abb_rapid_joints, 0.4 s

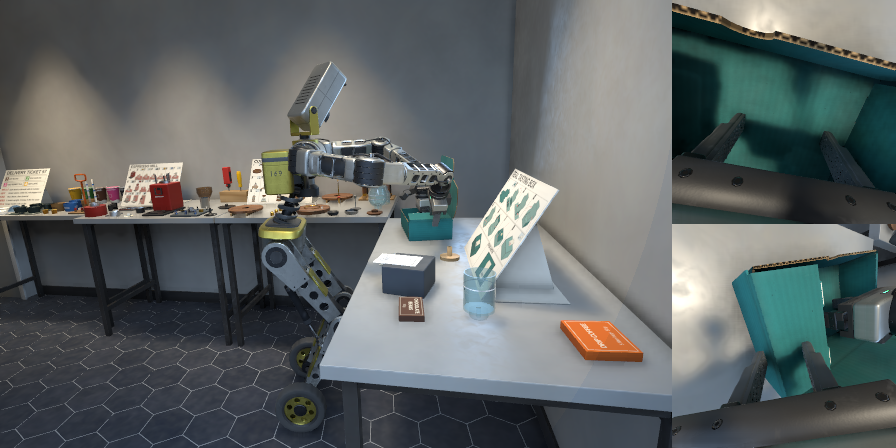R joints 82 46 -91 83 116 -64 28, 505 -149 84, 0 57 -82, 0 82 57, 44. L joints 92 4 -115 68 102 -68 61, 494 2 15, 0 0 -100, 0 100 0, 91. Torso joints 349. Base. Camera 221 -1571 418, -5 97 -23, 100 4 -6
T_ROB_R: MoveAbsJ [82.2,46.2,-91.0,83.1,115.8,-64.0,28.1], vmax, fine, tool0;
T_ROB_R: g_MoveTo 43.7;
T_ROB_L: MoveAbsJ [92.2,4.5,-114.8,68.3,101.7,-68.1,61.0], vmax, fine, tool0;
T_ROB_L: g_MoveTo 91.2;
Set_torso [349.4];
Set_base [0.0,0.0,0.0];

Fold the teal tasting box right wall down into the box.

T_ROB_R: MoveAbsJ [87.0,40.2,-96.4,83.6,105.6,-67.5,38.9], vmax, fine, tool0;
T_ROB_R: g_MoveTo 40.7;
T_ROB_L: MoveAbsJ [90.9,4.0,-115.3,67.3,101.4,-67.3,60.7], vmax, fine, tool0;
T_ROB_L: g_MoveTo 91.1;
Set_torso [348.3];
